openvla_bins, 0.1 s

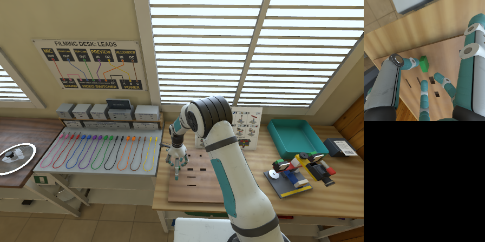R -26 253 961, -1 83 56, 96 -16 24, 47, tips 0 -32 146, 111 -36 131, 18 25 146, -18 25 147, -112 -37 129. Base. Camera 1720, 0 -70 -71

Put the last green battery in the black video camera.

128 133 133 128 128 128 75 128 128 128 128 128 128 128 128 128 128 128 128 128 128 128 128 128 128
